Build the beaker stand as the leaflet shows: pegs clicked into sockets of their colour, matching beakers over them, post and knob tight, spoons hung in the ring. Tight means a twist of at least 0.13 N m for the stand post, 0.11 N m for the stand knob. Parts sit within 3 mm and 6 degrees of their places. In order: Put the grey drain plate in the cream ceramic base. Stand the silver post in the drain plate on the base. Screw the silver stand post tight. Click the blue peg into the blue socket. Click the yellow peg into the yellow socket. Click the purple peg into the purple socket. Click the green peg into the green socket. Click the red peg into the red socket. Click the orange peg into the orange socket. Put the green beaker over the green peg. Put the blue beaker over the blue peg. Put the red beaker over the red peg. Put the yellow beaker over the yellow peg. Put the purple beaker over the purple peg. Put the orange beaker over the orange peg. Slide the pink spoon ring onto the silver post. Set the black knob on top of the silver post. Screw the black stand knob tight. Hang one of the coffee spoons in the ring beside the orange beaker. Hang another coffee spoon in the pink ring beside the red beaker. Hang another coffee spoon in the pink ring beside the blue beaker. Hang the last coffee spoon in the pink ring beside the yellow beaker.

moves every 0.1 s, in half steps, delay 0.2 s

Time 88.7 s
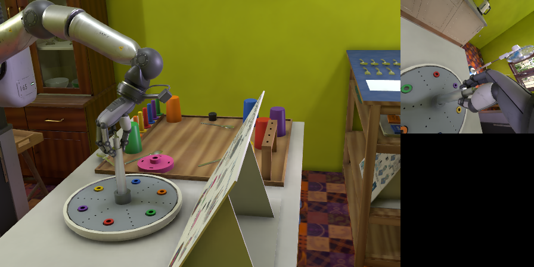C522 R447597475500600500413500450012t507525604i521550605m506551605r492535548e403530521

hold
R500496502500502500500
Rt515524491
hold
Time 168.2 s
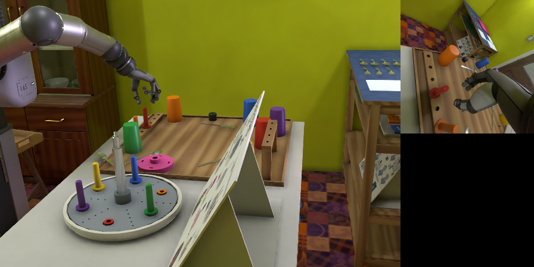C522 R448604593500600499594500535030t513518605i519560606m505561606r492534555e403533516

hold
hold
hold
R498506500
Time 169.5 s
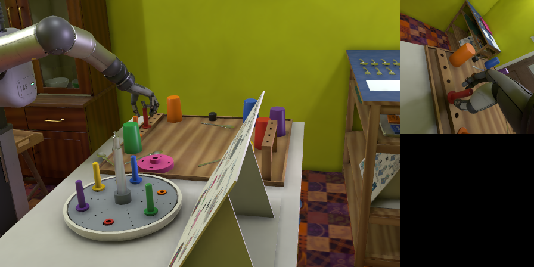C522 R446618598500600501594500535030t513518605i519560606m505561606r492534555e408540523

hold
hold
Rt500506500i498495500m498495500
Rt500510500i499496500m498496501
Rt501510500m498496501
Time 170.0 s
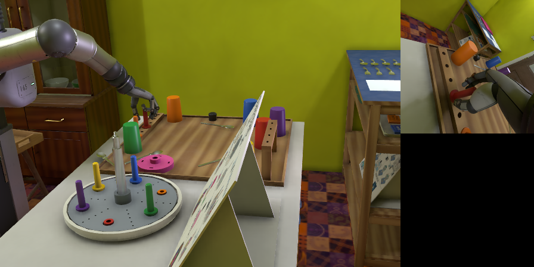C522 R446620598500600501594500535030t513518605i519560606m505561606r492534555e408542523

Ri500496500m500495500
Rm500494499
Rt500501500i500496500m500494499
Ri499496500m500495499
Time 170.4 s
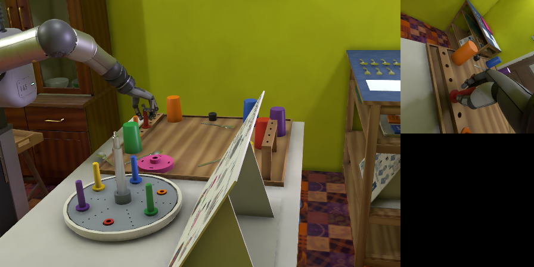C522 R446620598500600501594500535015t514528605i518555606m503555606r492534555e408542523

Ri499495500
Rm501495499
Rt499502499m501494498
Rt499503499i500498499m501494498
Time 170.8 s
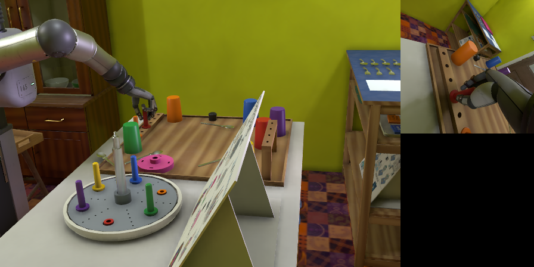C522 R446620598500600501594500535010t514527605i517551606m503550606r492534555e408542523

Rt499505499i501500500
Rt499507499i501501500
Rt499509498i501501500m500496498
R498492502
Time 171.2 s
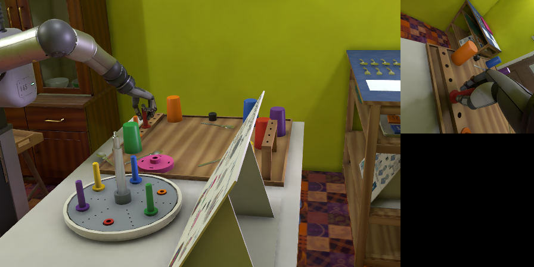C522 R446620598500600501594500535009t514527605i518549606m504548605r492534555e408542523

R498478502
R500452500
R500420500
R501400490
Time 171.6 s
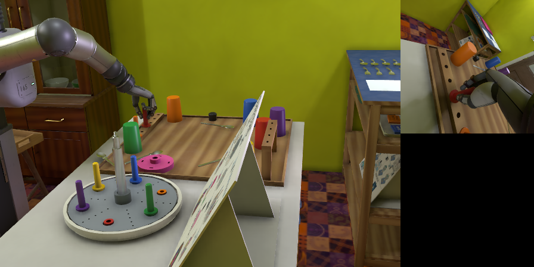C522 R446618598500600501594500535008t514529605i519550606m504549606r492534555e408541523

R505396475500504500500e470448465
R511408449498508500500e466458447
R520426419498512500500
R525442397500516500500
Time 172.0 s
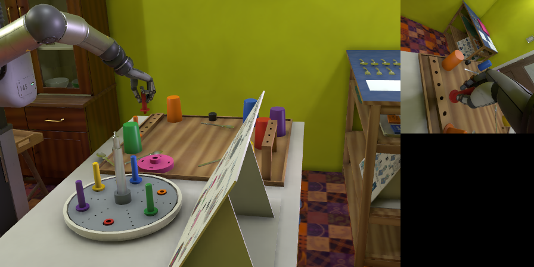C522 R446602595500600501594500534008t514529605i519551606m504550606r492534555e404533520

R528452382500518500500
R527458376500518500500e451494415
R529458374500518500500e449500419
R529460374500520500500e448504425
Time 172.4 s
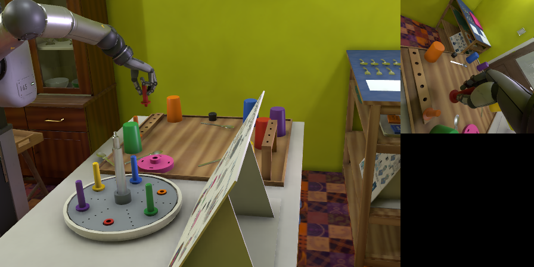C522 R451593578500600501597500525008t514529605i519551606m504550606r492534555e397528508

R531460374498520500500e447504433
R529460376498520500500e449506441
R529460376498520500500e452508447
R529460374500518500500
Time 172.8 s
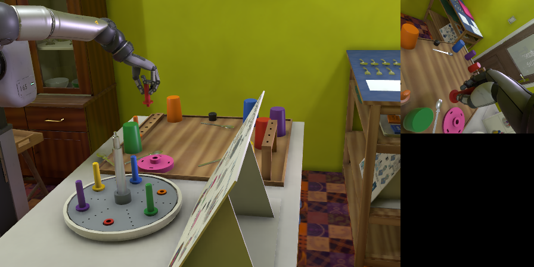C522 R455586556500600501599500514008t514529605i519551606m504550606r492534555e388528495

R529460374500518500500
R527464374500520500500
R521470373498520500500
R514480372498520500500e460520464
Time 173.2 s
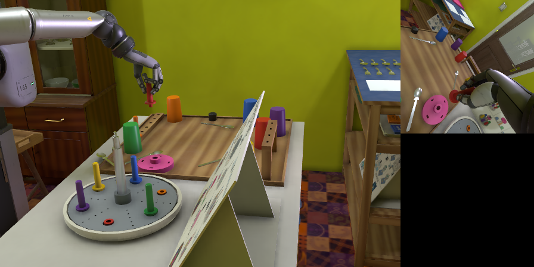C522 R460579535500600501600500504008t514529605i519551606m504550606r492534555e380530486

R506488369500518500500e460526462
R502494367500520500500e460528464
R500496365500520500500e463526470
R500498367498520500500
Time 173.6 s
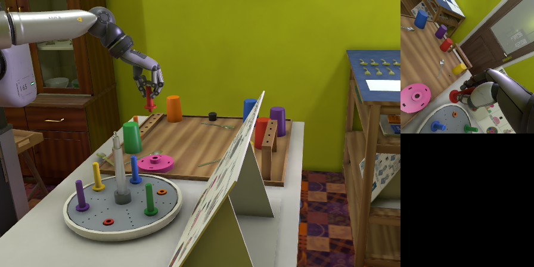C522 R462576513500600501600500492008t514529605i519551606m504550606r492534555e373532480

R500498367498518500500
R494504370498518500500
R489512375500520500500
R476530386500520500500
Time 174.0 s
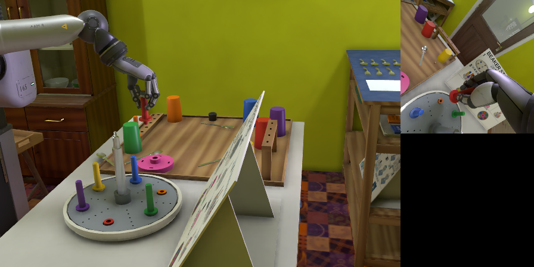C522 R462576490500600501598500481008t514529605i519551606m504550606r492534555e367536476

R461548398500520500500e457540472
R448568409498520500500
R441580416498520500500
R440586424498518500500
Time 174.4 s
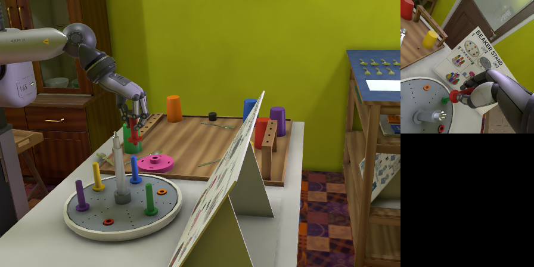C522 R458582471500600501595500470008t514529605i519551606m504550606r492534555e362540472

R442592432500518500500
R450596445500518500500
R464602462500518500500
R480594478498516500500
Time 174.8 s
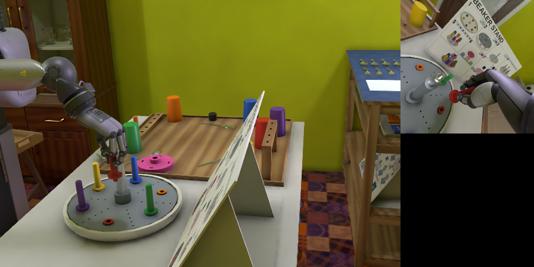C522 R448597458500600500592500460008t514529605i519551606m504550606r492534555e352548468

R491576491498512500500
R496550498500508500500
R498526502
hold
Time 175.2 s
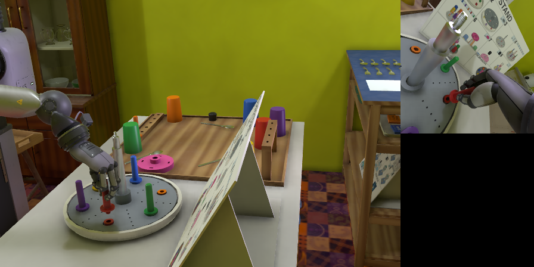C522 R444612453500600500588500452008t514529605i519551606m504550606r492534555e350553467

R500500502
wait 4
R500496504
hold
hold
hold
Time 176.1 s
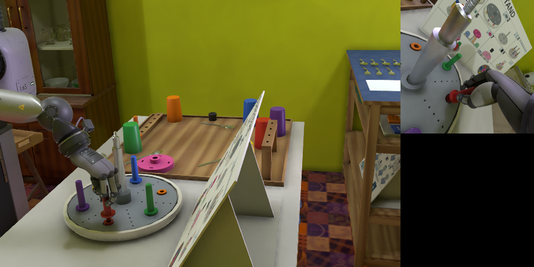C522 R444614453500600501587500451008t514529605i519551606m504550606r492534555e350553467

R500500502
R500502502502500498500
R500506502
R498508502
R498508502
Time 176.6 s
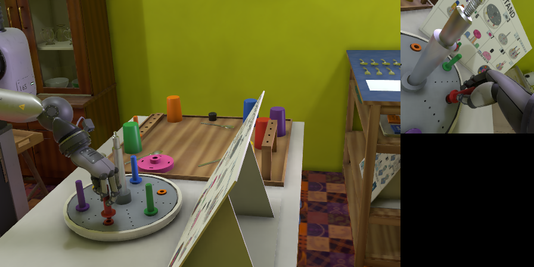C522 R444614454500600501587500451008t514529605i519551606m504550606r492534555e350553467

R498510502
R500510502
R500512502
hold
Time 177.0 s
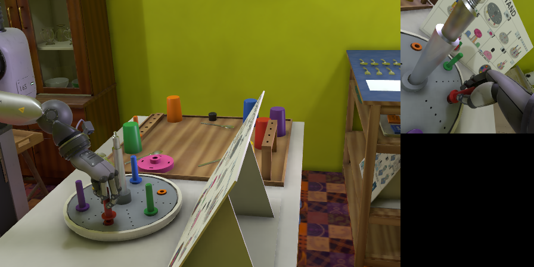C522 R444616454501600501587500451008t514529605i519550606m504549606r492534555e350553467

Rt497499500i499498500m499499500
hold
Rt497499499i499498499
Rt498501499i499497499
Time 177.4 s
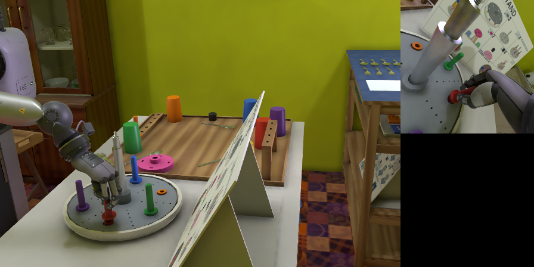C522 R444617454501600501587499451008t514529605i518550606m503549605r492534555e351553467

Rt499503498i499498499m501498499
R498496502t500506498
R500492502
R500488502
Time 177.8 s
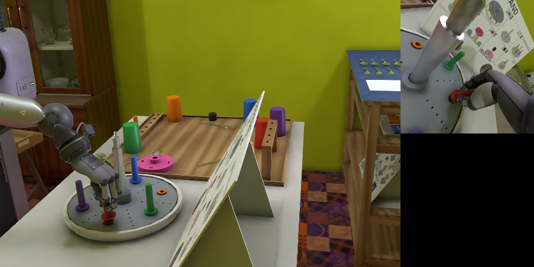C522 R444618454501600501587500451010t511526604i517548605m503549606r492534555e351554467

R500488502
hold
R498494502
hold
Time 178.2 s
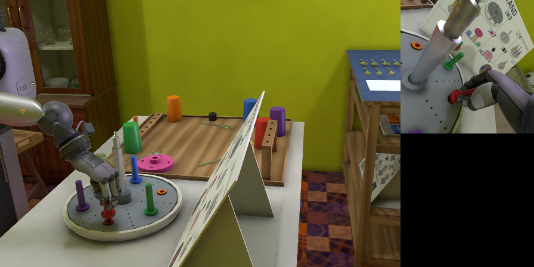C522 R444616454501600501587500451009t511527604i517549605m503550606r492534555e351553467

hold
hold
R500500502494500503500
R500502504488500503500
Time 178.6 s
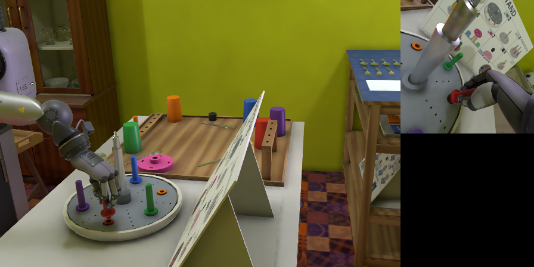C522 R444616454501600501587500451009t511527604i517549605m503550606r492534555e350553467

R502506504488500503500
R500510504
R500512502
R498512502
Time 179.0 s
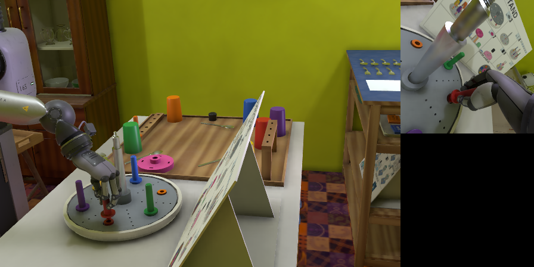C522 R444617454499600496587499451009t511527604i517549605m503550606r492534555e351553467

R500510502
R500510502t500502501i501500500m500499500
Rt501503501i502500500m500498499
R498508500t501504501i502501500m500497499
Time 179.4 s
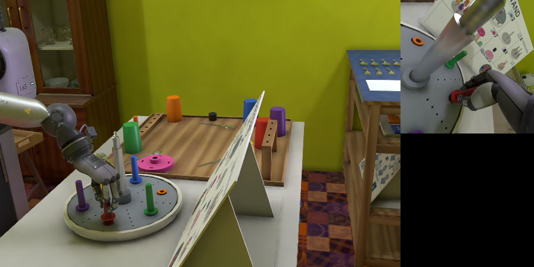C522 R444618454499600496587499451009t511527604i517549605m503550605r492534555e352553468

Rt501506500
Rt501507499m500496498
Rt502508498i499500500m501495498
hold
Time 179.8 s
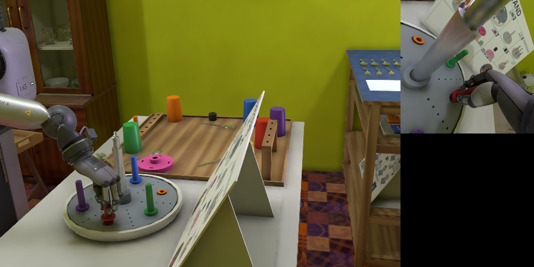C522 R444619454499600496587499451009t512528606i519550605m503550605r492534555e352553468

R500504500
R500510500504500500500
R500516500506500499500t499500499i499498500m499499500
R500522500508500499500t498499498i499497500m499498500
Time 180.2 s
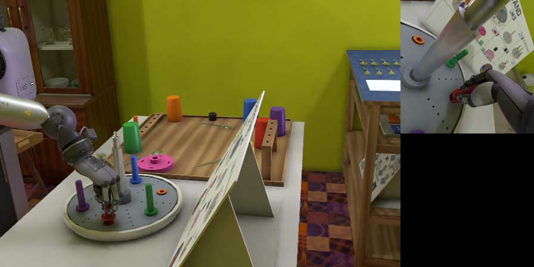C522 R444619454499600496587499451008t514529605i518550605m504550605r492534555e352553468

R498530500t497498498i499496500
R500532500t497499498i499495499m499497500
R498536502t498502498i500495498m500497500
R498538500t499505499i501499499m501497500
